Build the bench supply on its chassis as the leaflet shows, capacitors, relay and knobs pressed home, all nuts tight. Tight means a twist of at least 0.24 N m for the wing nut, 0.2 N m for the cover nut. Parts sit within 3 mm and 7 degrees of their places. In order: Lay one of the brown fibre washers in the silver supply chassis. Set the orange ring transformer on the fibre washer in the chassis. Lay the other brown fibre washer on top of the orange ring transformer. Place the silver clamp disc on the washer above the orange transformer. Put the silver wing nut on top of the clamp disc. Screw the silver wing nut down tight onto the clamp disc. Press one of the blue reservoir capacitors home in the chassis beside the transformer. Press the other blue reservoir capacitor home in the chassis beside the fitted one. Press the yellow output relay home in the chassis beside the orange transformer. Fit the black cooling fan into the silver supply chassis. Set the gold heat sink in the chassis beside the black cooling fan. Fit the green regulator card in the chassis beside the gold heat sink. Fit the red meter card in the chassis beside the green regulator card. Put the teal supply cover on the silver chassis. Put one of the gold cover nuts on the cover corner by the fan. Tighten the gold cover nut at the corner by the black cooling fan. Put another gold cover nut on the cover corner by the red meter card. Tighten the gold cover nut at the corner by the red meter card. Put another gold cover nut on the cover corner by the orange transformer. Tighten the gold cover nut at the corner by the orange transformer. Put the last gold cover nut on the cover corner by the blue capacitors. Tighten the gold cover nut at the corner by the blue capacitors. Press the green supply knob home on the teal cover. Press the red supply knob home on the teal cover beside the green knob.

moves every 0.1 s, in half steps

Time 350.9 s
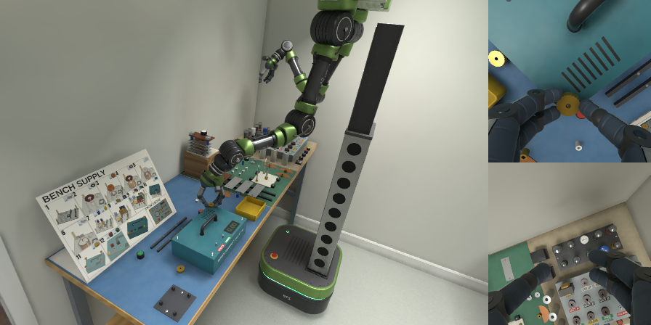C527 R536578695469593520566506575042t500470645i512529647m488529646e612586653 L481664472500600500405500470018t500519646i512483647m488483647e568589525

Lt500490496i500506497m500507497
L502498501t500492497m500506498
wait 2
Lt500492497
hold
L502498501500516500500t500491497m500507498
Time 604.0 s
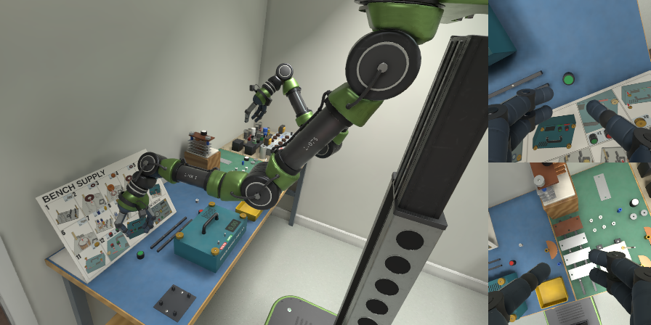C527 R516596543468593519564506576042t500470645i512529647m488529646e594601503 L427658419500600500417500444036t500527645i512474647m488474647e523593400

R501556498e497556501 L502556501e496554502
R501554498e497556501 L500554500e496554502
R501552498e496556502 L500552500e497554501
R503546499e493554505 L503546499e497556501
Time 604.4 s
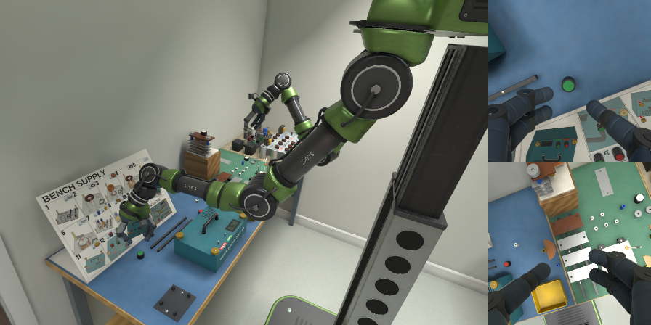C527 R516605543468593519564506576042t500470645i512529647m488529646e593610503 L427668419500600500417500444036t500527645i512474647m488474647e523602400

R503534499e492546507 L503534499e499548502
hold
hold
hold
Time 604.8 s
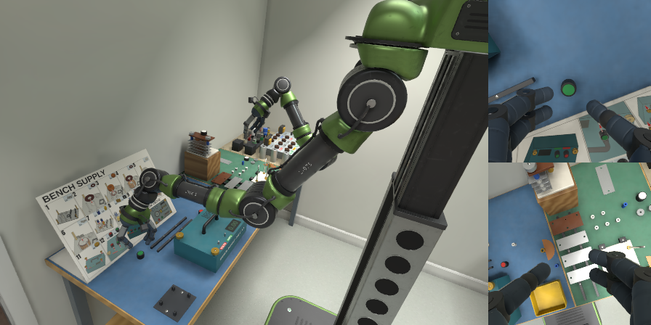C527 R516608543468593519564506576042t500470645i512529647m488529646e593616504 L427671419500600500417500444036t500527645i512474647m488474647e523608400

hold
L501512498
L501526498
L501546498
L500556500
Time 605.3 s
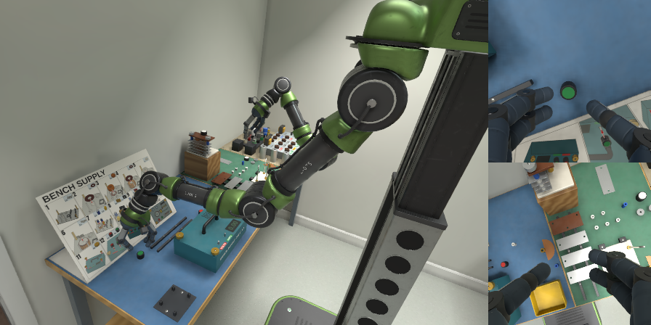C527 R516608543468593519564506576042t500470645i512529647m488529646e593616504 L427674419500600500417500444036t500527645i512474647m488474647e522608400

L500554500
L500544500
L503532499
L503524499
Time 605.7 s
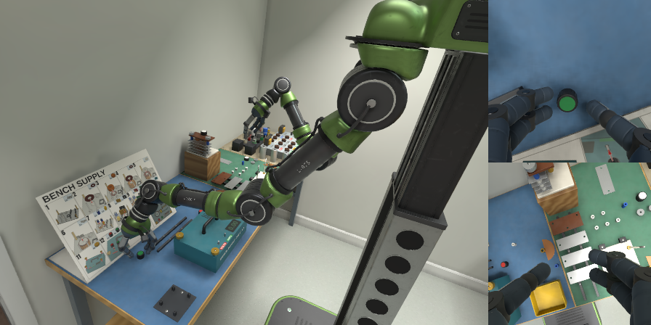C527 R516608543468593519564506576042t500470645i512529647m488529646e593616504 L426682419500600500417500444036t500527645i512474647m488474647e521607401

hold
hold
hold
hold
Lt500496500i500504500m500505500
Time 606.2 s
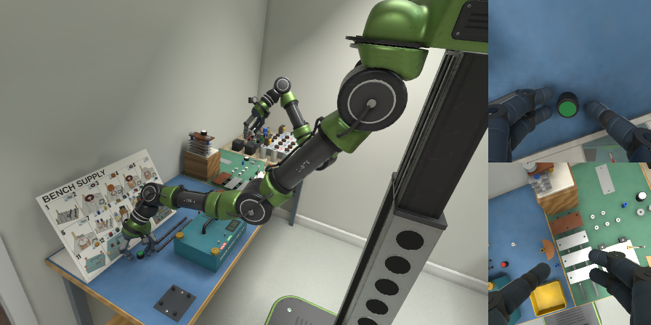C527 R516608543468593519564506576042t500470645i512529647m488529646e593616504 L426684419500600500417500444036t500527645i512474647m488474647e520607401

Lt500495500i500505500
Lt500495500i500505500m500505500
Lt500495500i500505500m500505500
Lt500495500i500505500m500505500
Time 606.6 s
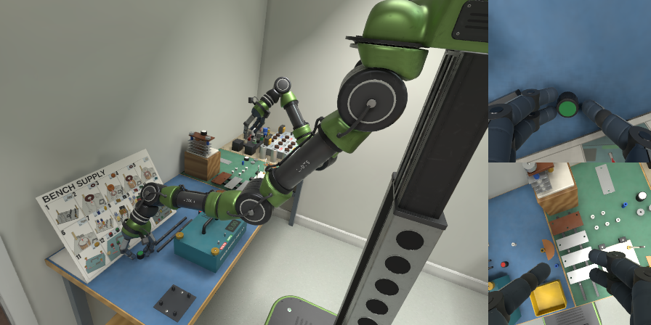C527 R516608543468593519564506576042t500470645i512529647m488529646e593616504 L426684419500600500417500444025t500522645i512479647m488479647e520607401

Lt500495500i500505500m500505500
Lt500495500i500505500m500505500
Lt500495500i500505500m500506500
Lt500501500i500505500m500500499
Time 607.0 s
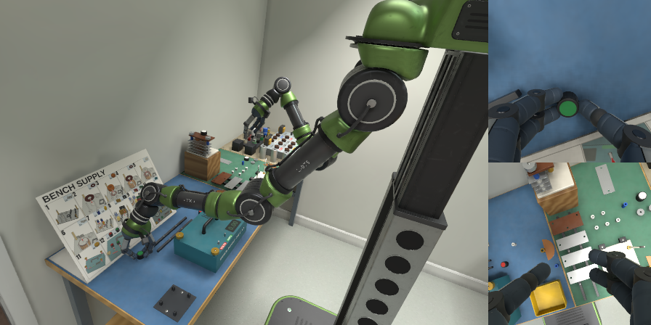C527 R516608543468593519564506576042t500470645i512529647m488529646e593616504 L426684419500600500417500444017t500518646i512484647m488484648e520607401

Lt500489496i500508497m500509497
Lt500478489i500515493m500517492
Lt500470483i500521489m500523489
Lt500472485
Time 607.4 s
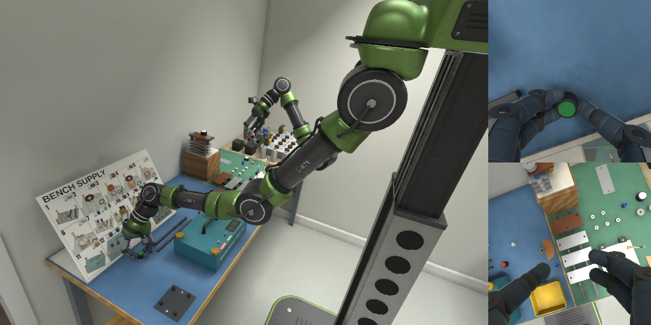C527 R516608543468593519564506576042t500470645i512529647m488529646e593616504 L426684419500600500417500444012t500514644i512485646m488484646e520607401

Lt500474486m500523489
Lt500475487i500522490
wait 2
L503484499
L503468499
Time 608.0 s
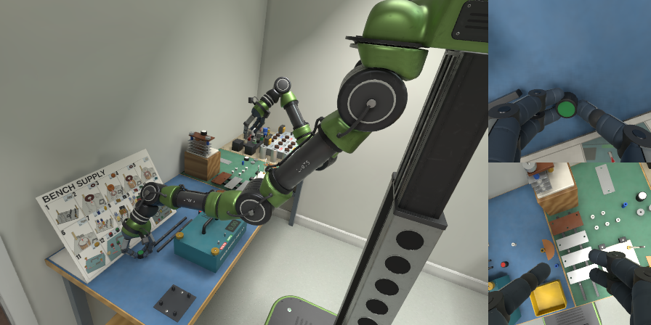C527 R516608543468593519564506576042t500470645i512529647m488529646e593616504 L426683419500600500417500444012t500514644i512485646m488484646e520607401

L503442499
L507422499
L528404504
L551396508
